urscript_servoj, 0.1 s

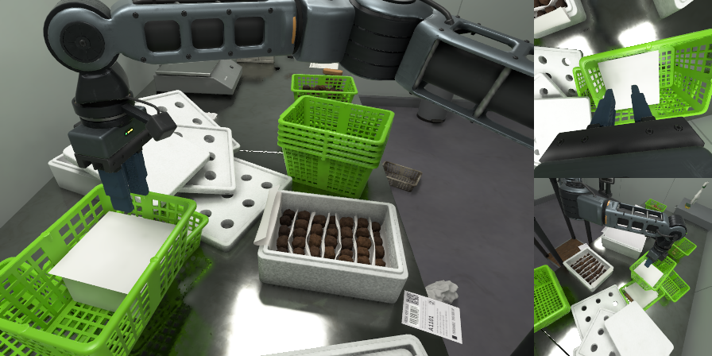R joints 42 102 -94 67 103 -91 36, 966 -118 1053, -1 0 -100, 19 98 0, 30. Torso joints 302. Camera 737 261 1369, 6 -81 -58, -100 -8 1
servoj([0.7279, 1.7838, -1.6471, 1.1658, 1.8018, -1.5892, 0.6230])
rq_move(173)
set_torso([0.302])

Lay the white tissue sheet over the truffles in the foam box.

servoj([0.6599, 1.7557, -1.6591, 1.0639, 1.7759, -1.5835, 0.5872])
